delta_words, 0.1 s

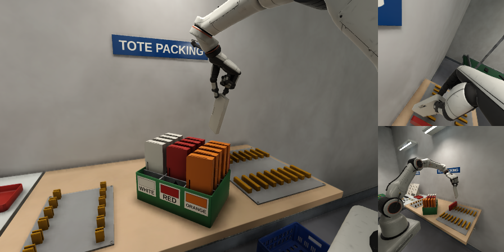R 149 63 889, -7 97 22, 92 -3 38, 4, tips 21 49 176, 23 85 177, 9 64 91, -14 60 81, -31 59 73. Base. Camera 395, 0 24 97, 100 -2 0

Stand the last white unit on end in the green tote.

R left 26 up 34 near 27 tipnear 1 ccw 3 tipright 1 close 4t503524492i504477491m500500500r500500499l501500500 B500500500
